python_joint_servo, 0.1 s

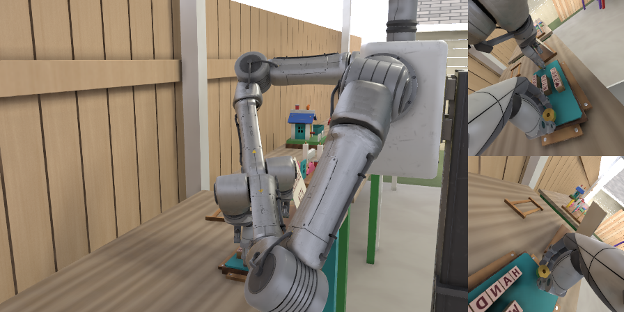R joints 94 13 -124 109 -100 78 10, 380 -108 52, 0 0 -100, 29 -96 0, 21, tips 15 30 134, 26 67 136, 6 66 135, -11 46 60. L joints 11 42 -46 136 45 -70 -12, 382 103 51, 0 0 -100, -21 98 0, 22, tips 15 -30 135, 26 -68 135, 6 -67 135, -11 -47 60. Torso joints 840. Base. Camera -23 1091 543, 40 -89 -21, -91 -41 -1
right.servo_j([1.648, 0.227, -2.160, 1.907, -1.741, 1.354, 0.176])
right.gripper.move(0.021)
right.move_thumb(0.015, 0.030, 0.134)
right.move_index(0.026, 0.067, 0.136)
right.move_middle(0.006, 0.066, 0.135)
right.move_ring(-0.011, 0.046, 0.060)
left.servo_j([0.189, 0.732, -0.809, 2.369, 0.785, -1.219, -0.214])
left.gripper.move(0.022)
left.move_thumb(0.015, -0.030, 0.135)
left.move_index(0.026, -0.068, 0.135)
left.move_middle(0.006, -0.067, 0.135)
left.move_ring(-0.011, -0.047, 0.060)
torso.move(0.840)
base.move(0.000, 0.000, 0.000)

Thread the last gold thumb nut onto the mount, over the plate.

right.servo_j([1.646, 0.227, -2.161, 1.906, -1.743, 1.353, 0.176])
right.gripper.move(0.006)
right.move_thumb(0.015, 0.045, 0.130)
right.move_index(0.024, 0.059, 0.133)
right.move_middle(0.006, 0.059, 0.132)
left.servo_j([0.189, 0.731, -0.810, 2.368, 0.784, -1.218, -0.214])
left.gripper.move(0.006)
left.move_thumb(0.015, -0.043, 0.132)
left.move_index(0.024, -0.061, 0.133)
left.move_middle(0.006, -0.064, 0.133)
